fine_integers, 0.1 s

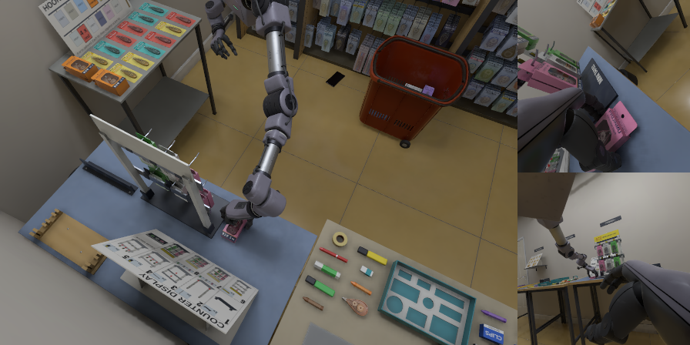R 80 -38 55, -15 87 -47, 77 40 50, 64, tips 15 7 124, 24 86 125, 5 86 126, -11 40 66, -27 38 60. L 459 684 17, 27 15 -95, -50 86 0, 66, tips 15 -6 124, 24 -87 125, 5 -87 126, -11 -40 66, -27 -37 60. Base. Camera 589 1050 1072, -25 -41 -88, -85 53 -1
7953,-3845,5456,-8964,-21146,-11633,6386,1517,718,12438,2405,8590,12524,500,8617,12558,-1129,3992,6600,-2709,3785,5968,45892,68445,1747,-7424,27392,1160,6592,1490,-642,12449,2418,-8729,12532,500,-8737,12556,-1134,-4045,6580,-2699,-3735,5972,0,0,0

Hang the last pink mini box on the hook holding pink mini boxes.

7944,-3863,5454,-8961,-21148,-11630,6428,1526,721,12440,2359,8607,12523,500,8629,12560,-1131,3991,6609,-2721,3803,5922,45908,68415,1648,-7433,27400,1195,6155,1490,-942,12449,2418,-8329,12532,500,-8337,12556,-1151,-4043,6590,-2720,-3729,5980,2,-2,0
